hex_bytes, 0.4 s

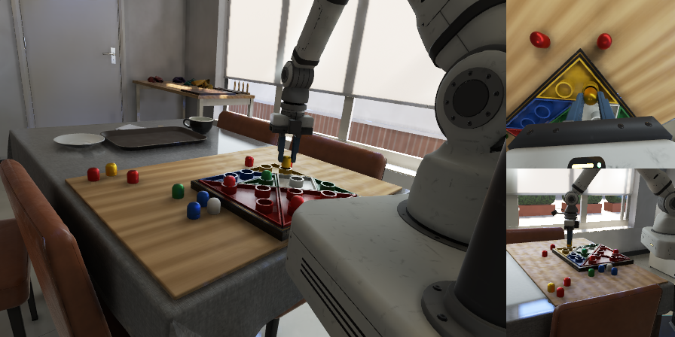R 117 247 864, 0 100 0, 99 0 15, 26. Camera 321, 3 32 95, 100 -9 0

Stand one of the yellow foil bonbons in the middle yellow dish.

8038008B4800800800CA1
